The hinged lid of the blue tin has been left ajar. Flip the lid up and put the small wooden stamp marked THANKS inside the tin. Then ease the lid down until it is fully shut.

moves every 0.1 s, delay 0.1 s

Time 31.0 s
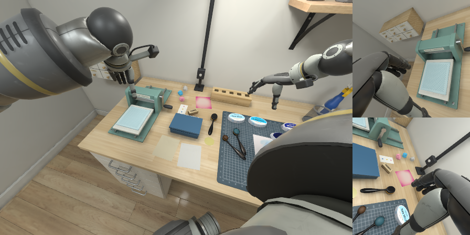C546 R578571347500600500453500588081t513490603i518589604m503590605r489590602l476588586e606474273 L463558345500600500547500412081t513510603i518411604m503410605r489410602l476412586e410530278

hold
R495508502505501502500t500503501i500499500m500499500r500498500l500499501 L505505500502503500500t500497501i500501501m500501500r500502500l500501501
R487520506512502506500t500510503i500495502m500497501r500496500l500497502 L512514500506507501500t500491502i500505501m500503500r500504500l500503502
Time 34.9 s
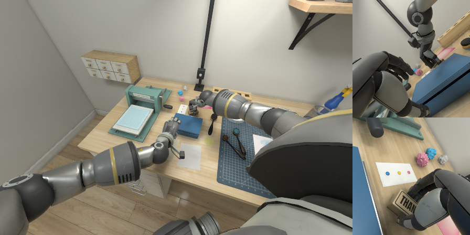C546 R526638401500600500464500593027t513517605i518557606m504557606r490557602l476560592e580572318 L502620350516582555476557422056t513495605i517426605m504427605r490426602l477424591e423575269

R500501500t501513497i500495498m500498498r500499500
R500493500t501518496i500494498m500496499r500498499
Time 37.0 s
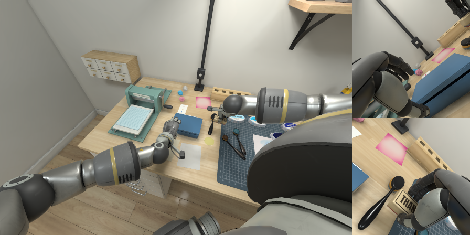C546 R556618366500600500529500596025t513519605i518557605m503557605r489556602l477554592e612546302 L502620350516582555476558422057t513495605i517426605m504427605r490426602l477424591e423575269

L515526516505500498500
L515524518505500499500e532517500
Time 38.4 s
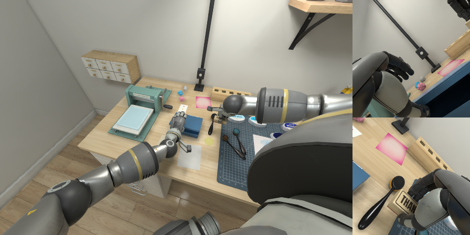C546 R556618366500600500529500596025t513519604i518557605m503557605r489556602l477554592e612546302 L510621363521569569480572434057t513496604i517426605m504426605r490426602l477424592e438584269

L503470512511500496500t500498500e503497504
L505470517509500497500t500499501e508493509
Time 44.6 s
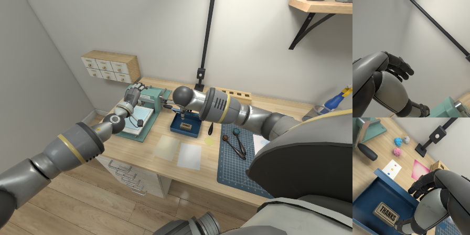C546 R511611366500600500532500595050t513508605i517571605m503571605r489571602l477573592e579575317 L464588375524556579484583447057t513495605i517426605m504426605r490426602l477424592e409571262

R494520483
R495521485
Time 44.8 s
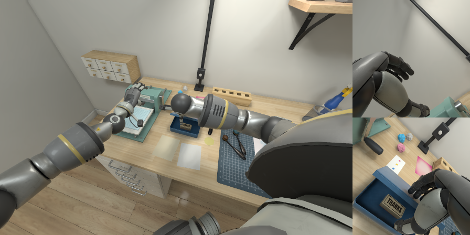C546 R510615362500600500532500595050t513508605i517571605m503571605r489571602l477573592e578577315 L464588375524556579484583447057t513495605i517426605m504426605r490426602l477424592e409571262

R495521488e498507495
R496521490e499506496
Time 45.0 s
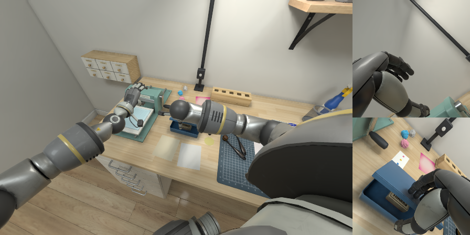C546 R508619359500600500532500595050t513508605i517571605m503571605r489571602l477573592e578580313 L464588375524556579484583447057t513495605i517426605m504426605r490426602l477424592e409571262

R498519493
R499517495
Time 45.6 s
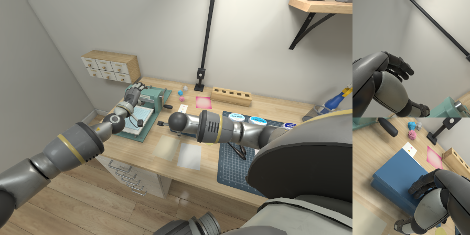C546 R507629355500600500532500595050t513508605i517571605m503571605r489571602l477573592e577583311 L464588375524556579484583447057t513495605i517426605m504426605r490426602l477424592e409571262

hold
hold
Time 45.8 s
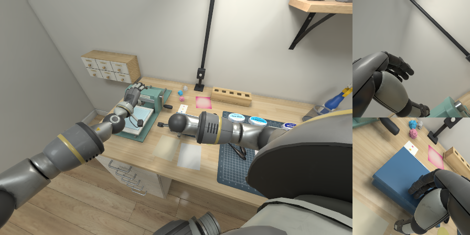C546 R507631355500600500532500595049t513508605i517571605m503570605r489571602l477573592e577584310 L464588375524556579484583447057t513495605i517426605m504426605r490426602l477424592e409571262

hold
R500487500t500497500i500503500m500503500r500503500l500503500
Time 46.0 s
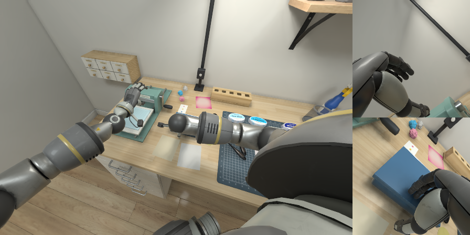C546 R507631355500600500532500595050t513508605i517571605m503571605r489571602l477573592e577584310 L464588375524556579484583447057t513495605i517426605m504426605r490426602l477424592e409571262

R501472500t500498500i500501500m500502500r500501500l500501500
R508462502t500495500i500504500m500505500r500504500l501501500
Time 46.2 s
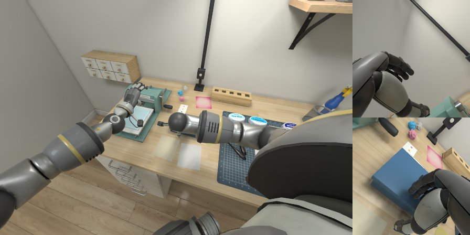C546 R507627355500600500532500595052t513507605i517572605m503572605r489572602l477575592e577583310 L464588375524556579484583446057t513495605i517426605m504426605r490426602l477424592e409571262

R517460503t500498500i500501500m500501500r500501500l500501500e517479508
R528463506t500496500i500504500m500504500r500504500l500503499
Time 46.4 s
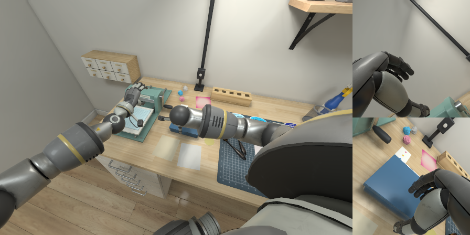C546 R510619355500600500532500595056t513505605i517573605m503574605r489574602l477574592e579581312 L464588375524556579484583447057t513495605i517426605m504426605r490426602l477424592e409571262

R536469508t500498500i500502500m500501500r500502500
R541474508t500495500i500505500m500505500r500505500l500504498
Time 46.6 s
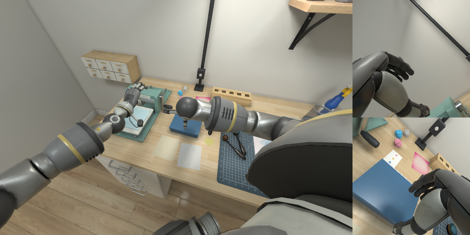C546 R516611357500600500532500595059t513504605i517575605m503575605r489575602l477576591e584575313 L464588375524556579484583447057t513495605i517426605m504426605r490426602l477424592e409571262

R542476508t500498500i500501500m500502500r500502500l499503499
R542476509t500496500i500504500m500505500r500504500l499506498
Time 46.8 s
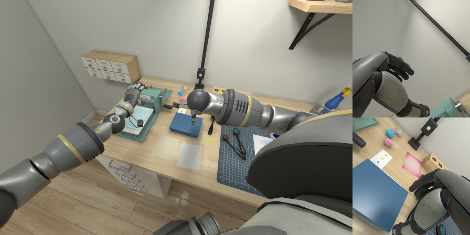C546 R525606359500600500532500595063t513501605i517577605m503577605r489578602l478576591e592569312 L464588375524556579484583447057t513495605i517426605m504426605r490426602l477424592e409571262

R541477509t500498500i500502500m500502500r500502500
R535480507t500495500i500505500m500505500r500505500l500506497
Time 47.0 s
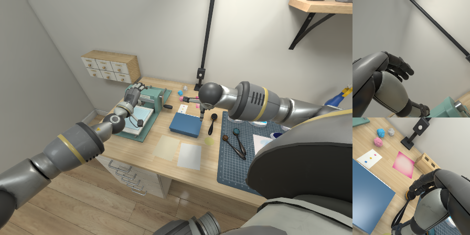C546 R534601361500600500532500595066t513500605i517579605m503579605r489579602l477579590e600562310 L464588375524556579484583447057t513495605i517426605m504426605r490426602l477424592e409571262

R527484505l500504498
R514491503
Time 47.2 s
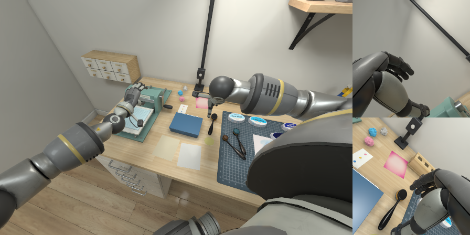C546 R541597362500600500532500595072t512497605i517581605m503581605r489582603l477581589e606553307 L464588375524556579483583447057t513495605i517426605m504426605r490426602l477424592e409571262

hold
R500500501
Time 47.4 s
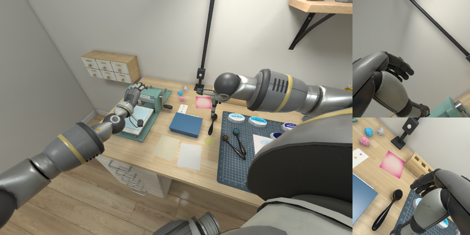C546 R543595362500600500532500595075t512496605i517583605m503583605r489583602l477582589e609549306 L464588375524556579484583447057t513495605i517426605m504426605r490426602l477424592e409571262

hold
R501500500
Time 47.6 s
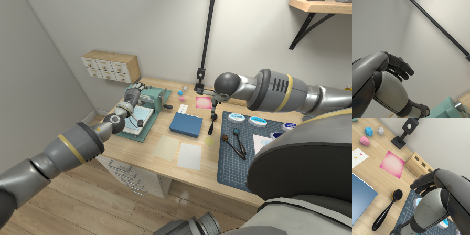C546 R543595363500600500532500595075t512496605i517583605m503583605r489583602l477582589e609549306 L464588375524556579484583446057t513495605i517426605m504426605r490426602l477424592e409571262

hold
L500500500
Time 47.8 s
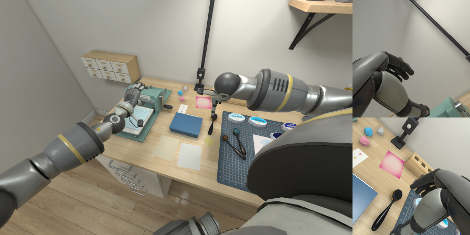C546 R544595363500600500532500595075t512496605i517583605m503583605r489583602l477582589e609549306 L464588375524556579484583447057t513495605i517426605m504426605r490426602l477424592e409571262

hold
hold
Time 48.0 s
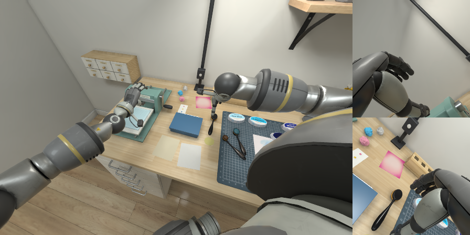C546 R544595363500600500532500595075t512496605i517583605m503583605r489583602l477582589e609549306 L464588375524556579484583447057t513495605i517426605m504426605r490426602l477424592e409571262

hold
hold
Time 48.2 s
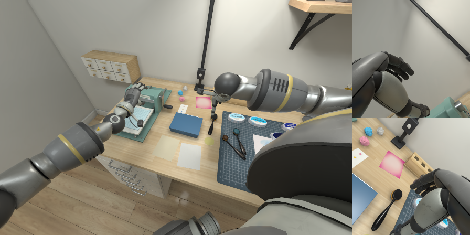C546 R544595363500600500532500595075t512496605i517583605m503583605r489583602l477582589e609549306 L464588375524556579484583447057t513495605i517426605m504426605r490426602l477424592e409571262

hold
hold
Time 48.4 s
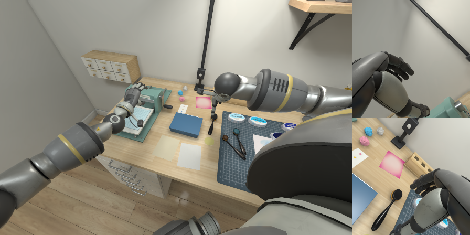C546 R544595363500600500532500595075t512496605i517583605m503583605r489583602l477582589e609549306 L464588375524556579484583447057t513495605i517426605m504426605r490426602l477424592e409571262

done
